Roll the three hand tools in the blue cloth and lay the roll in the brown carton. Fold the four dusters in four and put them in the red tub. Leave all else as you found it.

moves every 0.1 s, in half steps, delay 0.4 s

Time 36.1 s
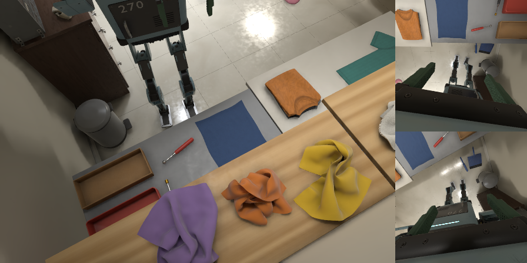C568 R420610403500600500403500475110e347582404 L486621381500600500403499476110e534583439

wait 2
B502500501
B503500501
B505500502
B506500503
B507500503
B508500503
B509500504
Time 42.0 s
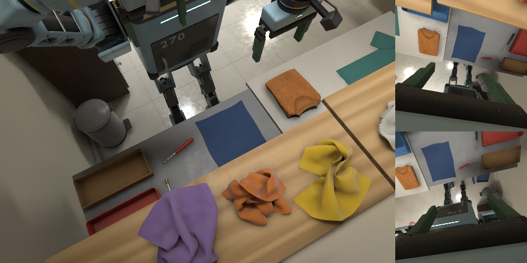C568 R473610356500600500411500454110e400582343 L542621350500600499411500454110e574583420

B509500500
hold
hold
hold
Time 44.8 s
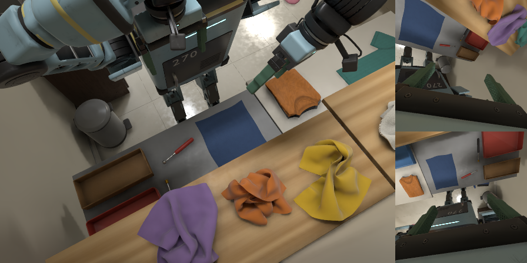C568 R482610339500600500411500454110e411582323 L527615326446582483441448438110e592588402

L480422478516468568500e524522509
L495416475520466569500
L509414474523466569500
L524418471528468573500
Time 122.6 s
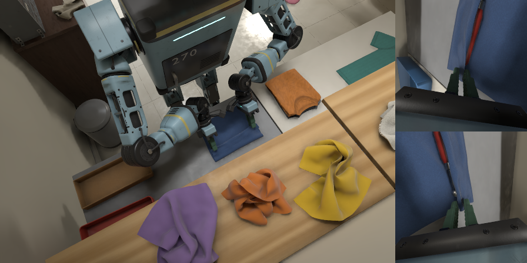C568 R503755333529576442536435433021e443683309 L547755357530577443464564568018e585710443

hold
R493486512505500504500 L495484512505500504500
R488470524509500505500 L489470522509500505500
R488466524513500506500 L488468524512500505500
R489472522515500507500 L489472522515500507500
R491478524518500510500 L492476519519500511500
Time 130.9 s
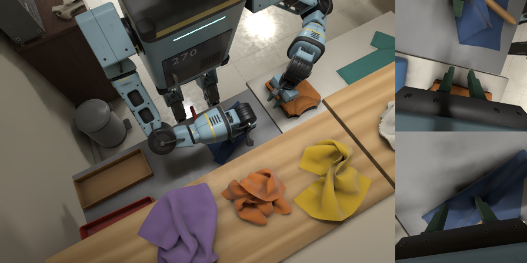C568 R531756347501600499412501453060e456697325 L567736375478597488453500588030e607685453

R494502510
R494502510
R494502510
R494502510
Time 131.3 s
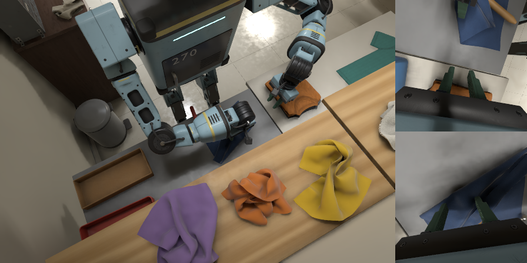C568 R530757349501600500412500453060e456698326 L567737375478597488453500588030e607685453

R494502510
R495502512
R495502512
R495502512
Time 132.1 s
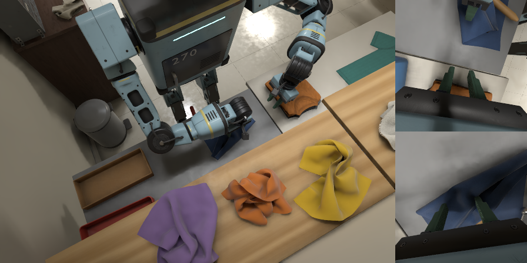C568 R527757354500600500412500453060e454700327 L567737375478597488453500588030e607685453

hold
hold
hold
R500468500507498504495
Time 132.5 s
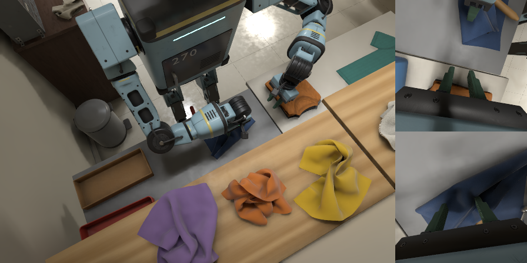C568 R527757355501600500412500453060e454700328 L567736375478597488453500588030e607685453

R497436500515496507500
R482430506518494510495
R462442518521492510500
R443452528522492511495e473486473
R429464532522492511500e463482466
R426480526521492510495e452494476
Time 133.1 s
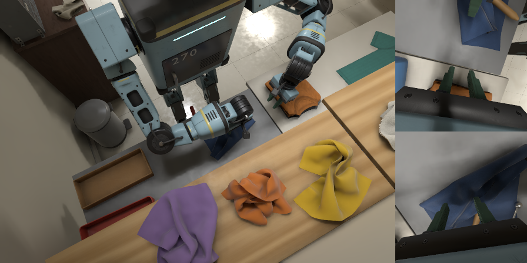C568 R527750355498600505412501452055e455698326 L567736375478597488453500588030e607685453

R428492520518494507500e450494479
R425498518516496509500e445488475
R424500512515496507500e440492481
R420502508516496506500e431500489
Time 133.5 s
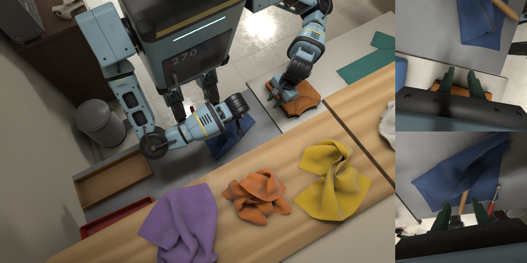C568 R515739360490597521415503447045e449695320 L567737375478597488453500588030e608685453

R424502507516496506500e431500495
R453500503
R483500501503498503500
hold
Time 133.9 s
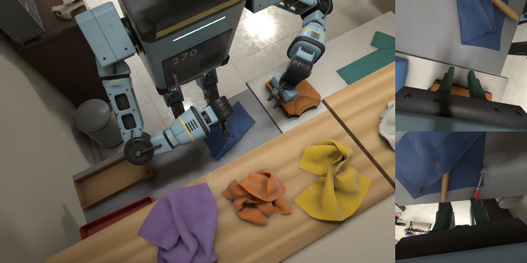C568 R499738364484594532417505444040e436694316 L567736375478597488453500588030e608685453

hold
R496516502496512502500
R489532504493522502500
R485540506492526501500
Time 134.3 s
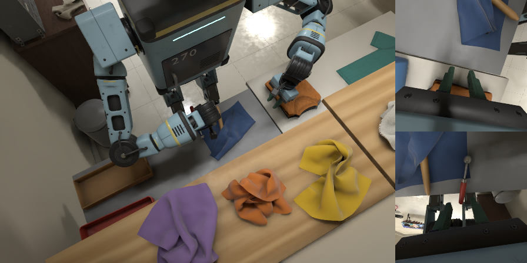C568 R488738364482591538418507443040e426694315 L566736375478597488453500588030e607685453

R488540505492526501500
R491538508490526502500
R492538509490524502500
R492538509494516500500
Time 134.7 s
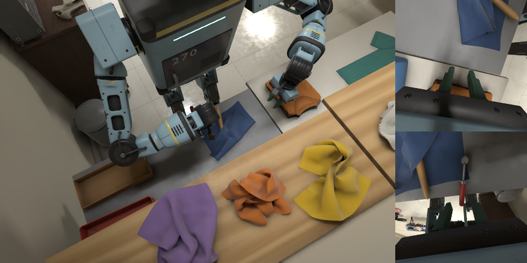C568 R487741365482591537415505447040e424695316 L567737375478597488453500588030e607685453

R494540510
R494540510500502500500
R495536509
R498522506
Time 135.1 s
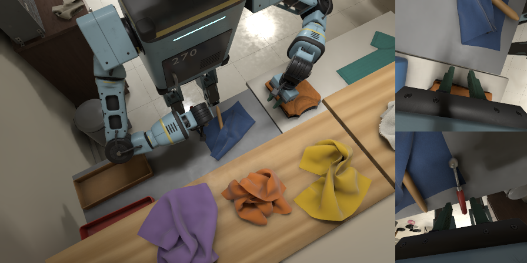C568 R485751366489594533406500467040e419699320 L567736375478597488453500588030e607685453

hold
hold
R499500502500500500495
hold
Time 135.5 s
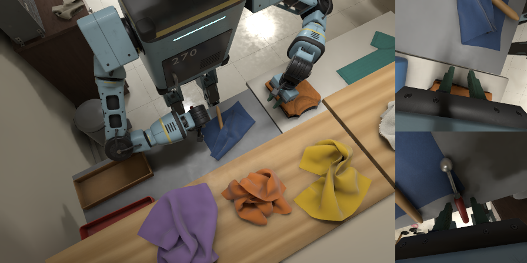C568 R483759369489594533405500470040e417702323 L567737375478597488453500588030e607685453

R499500502500500500495
R500500500500500500495
R500500500500500500495
R500500500500500500495
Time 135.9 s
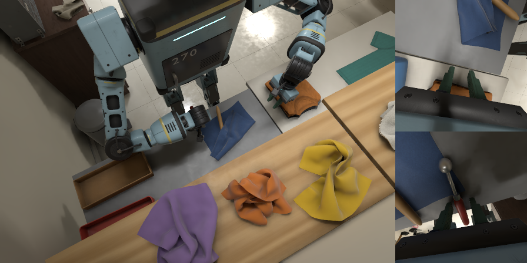C568 R483760369490594533405500470035e417702323 L567737375478597488453500588030e607685453

R500500500500500500495
R500500500500500500495
R500500500500500500495
R500500500500500500495
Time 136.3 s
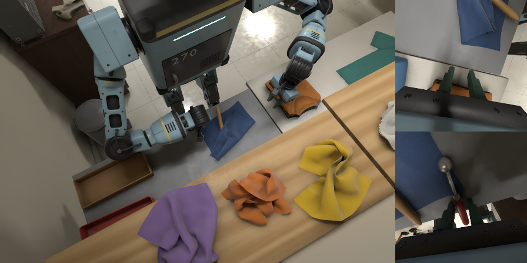C568 R483760369490594533405500470025e416702324 L567737375478597488453500588030e607685453

hold
R500502500500500500495
hold
hold
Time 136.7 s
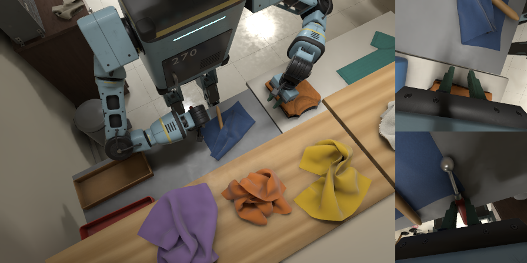C568 R483760369490594533405500470018e417702324 L567736375478597488453500588030e607685453

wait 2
R500470484
R501444467500498500500
R496456452500486500500
R488482443500472500500
R481494432500466500500
R476496425500466500500
R473498423499464502500e490460471
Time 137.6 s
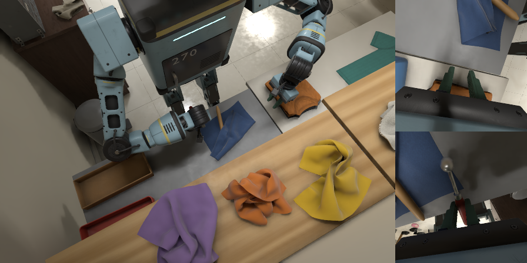C568 R483755367490594533405500470018e416700321 L567737375478597488453500588030e607685453

R472500422500464503500
R475508424502468501500
R475518430500472500500
R477530434498474499500
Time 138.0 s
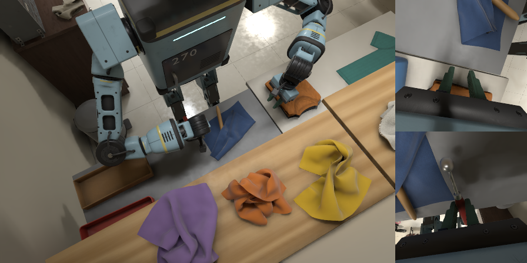C568 R480751353484594530413501451018e414693315 L567737375478597488453500588030e607685453

R480538439499478502500
R488528464499486502500
R497510487
hold
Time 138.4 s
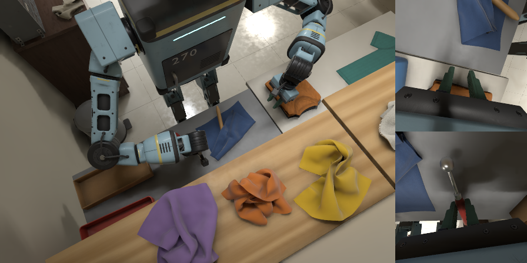C568 R474753335475594525430501429018e412686311 L567737375478597488453500588030e607685453

hold
hold
R500502500
R500504500
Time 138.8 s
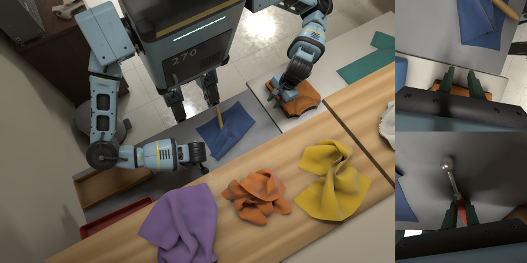C568 R471759326473594521439500421018e412686310 L567737375478597488453500588030e607685453

R500506500
R500506500
R500504500
R500504500
R500506500
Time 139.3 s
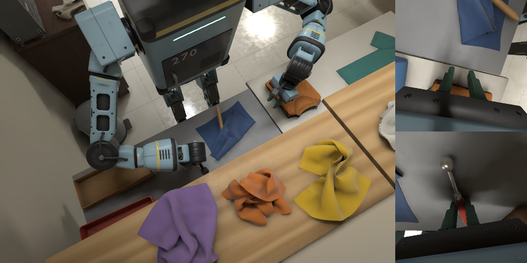C568 R471759326473594521438500421018e412686311 L567737375478597488453500588030e607684453

R500500500
hold
hold
hold
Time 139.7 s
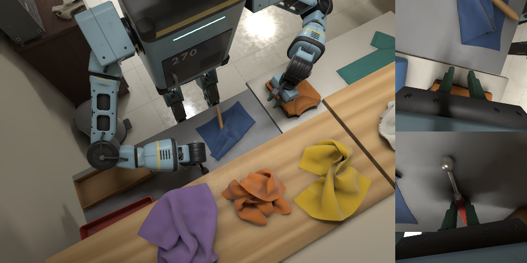C568 R471760326473594521438500421018e412686311 L567736375478597488453500588030e607684453

hold
hold
R500500500500500500514
hold
hold
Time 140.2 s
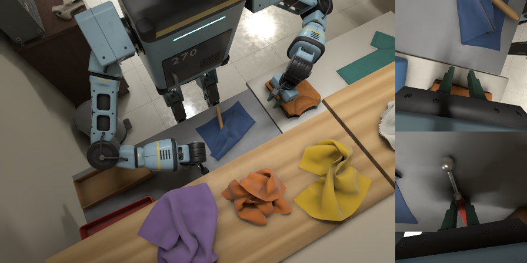C568 R471760326473594521438500421018e412686311 L567736375478597488453500588030e607685453

hold
hold
hold
hold
R507468495
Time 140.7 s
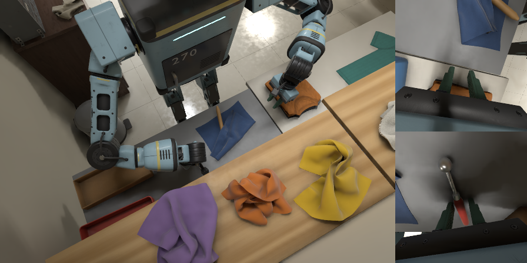C568 R471760326473594521438500421032e412686311 L567736375478597488453500588030e607684453

R513438490500498497500
R518440491498494493500
R521456500498488490500
R529464506497482485500
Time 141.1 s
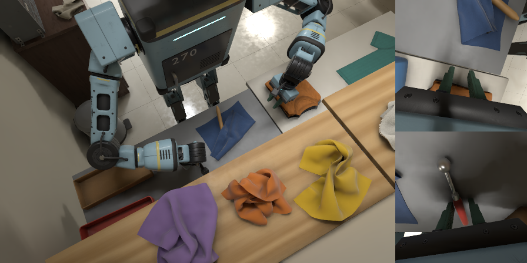C568 R471760326473594521438500421032e412686311 L567736375478597488453500588030e607684453

R538468511495478481500
R547476516494476479500
R554480522494476479500
R562484526494476479500
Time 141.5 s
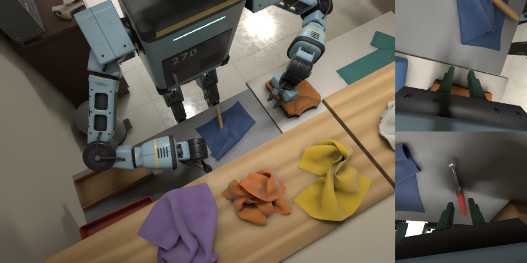C568 R475748325476595519442502418032e412682308 L567737375478597488453500588030e607684453

R562490526494478482500
R540496518496486489500
R513500506
hold
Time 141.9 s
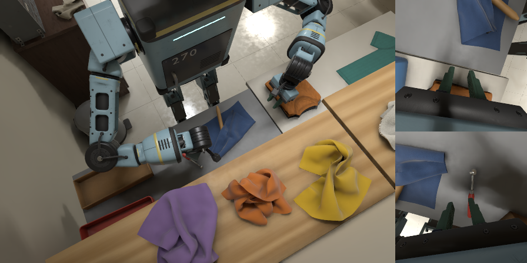C568 R483743328487598512456505410032e415681307 L567737375478597488453500588030e607685453

R500500500
R500500500501498498497e501492496 L497500500500498500495
R503500497501486498500 L487502500501494498500
R505500497500472497500 L476504501505488497495
